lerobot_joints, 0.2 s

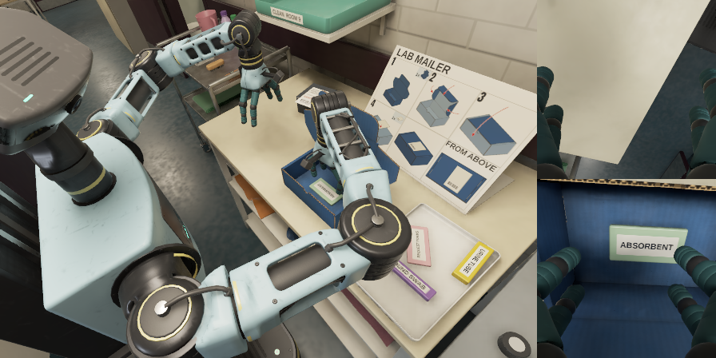R joints 85 17 -84 81 84 -93 -31, 507 -31 95, 1 0 -100, -7 100 0, 74, tips 19 -44 131, 19 46 131, -19 46 131, -19 -47 131. L joints 98 51 -81 98 -82 104 -111, 480 229 212, -1 0 -100, -94 -35 1, 112, tips 19 66 131, 19 -66 131, -19 -66 131, -19 66 131. Torso joints 635. Base. Camera 162 -411 673, 27 63 -73, 81 -56 -17
{"right_j1.pos": 84.9, "right_j2.pos": 17.4, "right_j3.pos": -84.3, "right_j4.pos": 81.0, "right_j5.pos": 83.8, "right_j6.pos": -92.8, "right_j7.pos": -30.9, "right_grip.pos": 66, "right_thumb_x.pos": 18.6, "right_thumb_y.pos": -44.0, "right_thumb_z.pos": 131.1, "right_index_x.pos": 18.6, "right_index_y.pos": 45.8, "right_index_z.pos": 131.1, "right_middle_x.pos": -18.6, "right_middle_y.pos": 45.7, "right_middle_z.pos": 131.0, "right_ring_x.pos": -18.6, "right_ring_y.pos": -46.5, "right_ring_z.pos": 131.3, "left_j1.pos": 98.2, "left_j2.pos": 50.7, "left_j3.pos": -80.9, "left_j4.pos": 98.1, "left_j5.pos": -82.2, "left_j6.pos": 104.5, "left_j7.pos": -111.0, "left_grip.pos": 100, "left_thumb_x.pos": 18.6, "left_thumb_y.pos": 66.1, "left_thumb_z.pos": 131.0, "left_index_x.pos": 18.6, "left_index_y.pos": -66.1, "left_index_z.pos": 131.0, "left_middle_x.pos": -18.6, "left_middle_y.pos": -66.1, "left_middle_z.pos": 131.0, "left_ring_x.pos": -18.6, "left_ring_y.pos": 66.1, "left_ring_z.pos": 131.0, "t1.pos": 635.0, "forward.pos": 0.0, "left.pos": 0.0, "turn_left.pos": 0.0}

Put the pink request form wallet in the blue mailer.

{"right_j1.pos": 86.0, "right_j2.pos": 29.1, "right_j3.pos": -82.0, "right_j4.pos": 90.0, "right_j5.pos": 86.1, "right_j6.pos": -95.9, "right_j7.pos": -42.1, "right_grip.pos": 61, "right_thumb_x.pos": 18.5, "right_thumb_y.pos": -41.0, "right_thumb_z.pos": 131.1, "right_index_x.pos": 18.6, "right_index_y.pos": 40.8, "right_index_z.pos": 131.1, "right_middle_x.pos": -18.6, "right_middle_y.pos": 40.6, "right_middle_z.pos": 131.0, "right_ring_x.pos": -18.6, "right_ring_y.pos": -42.5, "right_ring_z.pos": 131.3, "left_j1.pos": 98.2, "left_j2.pos": 50.6, "left_j3.pos": -81.0, "left_j4.pos": 98.0, "left_j5.pos": -82.3, "left_j6.pos": 104.5, "left_j7.pos": -111.0, "left_grip.pos": 100, "left_thumb_x.pos": 18.6, "left_thumb_y.pos": 66.1, "left_thumb_z.pos": 131.0, "left_index_x.pos": 18.6, "left_index_y.pos": -66.1, "left_index_z.pos": 131.0, "left_middle_x.pos": -18.6, "left_middle_y.pos": -66.1, "left_middle_z.pos": 131.0, "left_ring_x.pos": -18.6, "left_ring_y.pos": 66.1, "left_ring_z.pos": 131.0, "t1.pos": 634.9, "forward.pos": 0.0, "left.pos": 0.1, "turn_left.pos": 0.0}
